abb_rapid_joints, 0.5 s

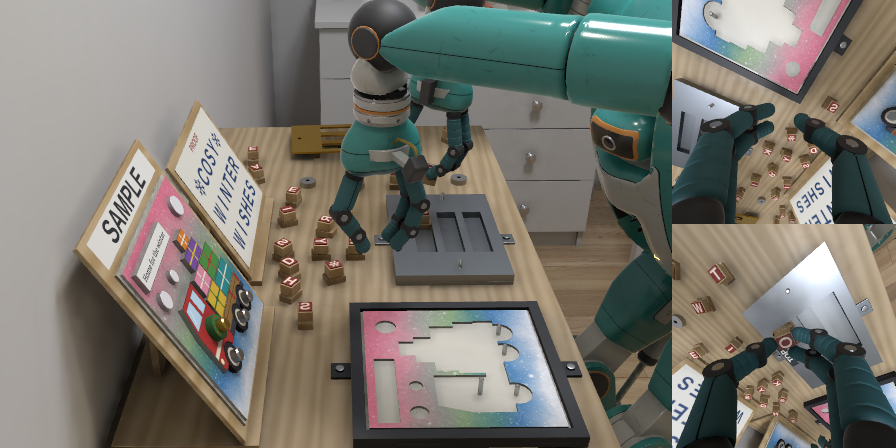R joints 121 42 -74 107 96 -92 -43, 439 5 941, 10 -2 -99, -69 72 -8, 13, tips 0 -16 145, 12 17 146, -12 12 146. L joints 123 66 -89 88 -73 87 60, 562 209 955, 0 -1 -100, 98 22 0, 21, tips 0 20 146, 12 -18 146, -12 -19 147. Torso joints 398. Base. Camera 759 965 1408, -17 -86 -49, -98 20 -1
T_ROB_R: MoveAbsJ [120.7,41.7,-74.1,106.6,95.6,-91.5,-42.6], vmax, fine, tool0;
T_ROB_R: g_MoveTo 13.1;
T_ROB_R: Set_thumb [0.0,-15.9,144.7];
T_ROB_R: Set_index [11.5,16.7,146.3];
T_ROB_R: Set_middle [-11.5,12.1,145.5];
T_ROB_L: MoveAbsJ [123.3,66.3,-89.0,88.2,-73.0,86.5,59.8], vmax, fine, tool0;
T_ROB_L: g_MoveTo 20.9;
T_ROB_L: Set_thumb [0.0,19.8,146.0];
T_ROB_L: Set_index [11.5,-17.9,146.2];
T_ROB_L: Set_middle [-11.5,-18.6,146.9];
Set_torso [398.3];
Set_base [0.0,0.0,0.0];

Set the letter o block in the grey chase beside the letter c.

T_ROB_R: MoveAbsJ [120.7,29.8,-77.5,97.4,87.5,-89.8,-55.7], vmax, fine, tool0;
T_ROB_R: g_MoveTo 0.0;
T_ROB_R: Set_thumb [0.0,-12.2,143.8];
T_ROB_R: Set_index [11.5,12.6,145.3];
T_ROB_R: Set_middle [-11.5,11.2,145.6];
T_ROB_L: MoveAbsJ [123.4,66.4,-89.0,88.4,-73.0,86.6,59.9], vmax, fine, tool0;
T_ROB_L: Set_thumb [0.0,19.2,145.9];
T_ROB_L: Set_index [11.5,-18.0,146.1];
T_ROB_L: Set_middle [-11.5,-18.5,147.0];
Set_base [-0.1,0.0,0.0];
